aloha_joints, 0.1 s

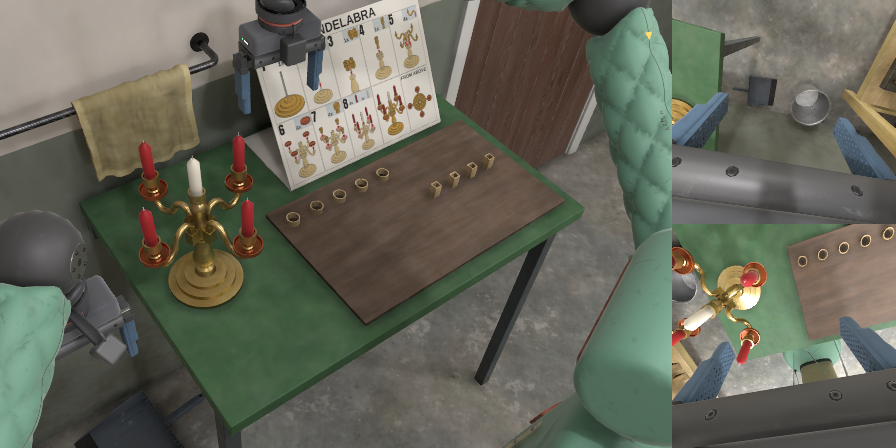R joints 128 22 -99 90 -56 95 70, 718 38 382, 1 0 -100, -7 -100 0, 110. L joints 157 80 -125 123 116 -110 45, 499 471 296, 0 0 -100, 0 100 0, 110. Torso joints 446. Base. Camera 21 532 1019, 50 -46 -74, -62 -78 7
[2.749, 1.394, -2.190, 2.155, 2.030, -1.919, 0.781, 1.00, 2.226, 0.380, -1.733, 1.564, -0.976, 1.660, 1.229, 1.00, 0.446, 0.000, 0.000, 0.000]

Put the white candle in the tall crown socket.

[2.748, 1.395, -2.190, 2.155, 2.029, -1.919, 0.780, 1.00, 2.232, 0.417, -1.732, 1.588, -0.976, 1.676, 1.219, 1.00, 0.446, 0.000, 0.000, 0.000]
